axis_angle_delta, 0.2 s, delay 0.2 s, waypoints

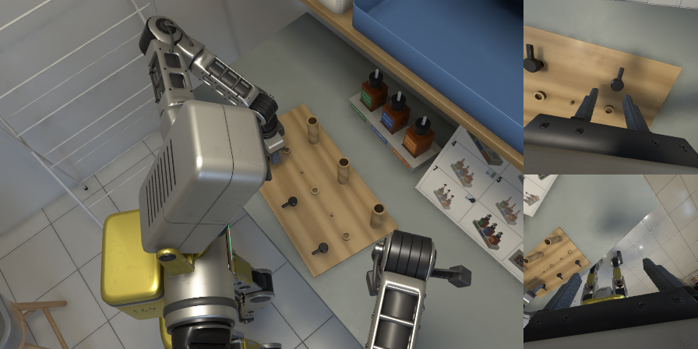R 379 -138 1209, 0 0 -100, 0 -100 0, 110. L 201 367 901, -2 -1 -100, -38 92 0, 45. Base. Camera 242 -325 2049, -6 48 -88, 98 -12 -13

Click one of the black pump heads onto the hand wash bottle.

right position: 0.0 0.0 0.0
left position: -1.6 0.2 -0.4; rotation: 0.61 -0.54 -0.59 1.3
base: 0.0 0.0 0.0
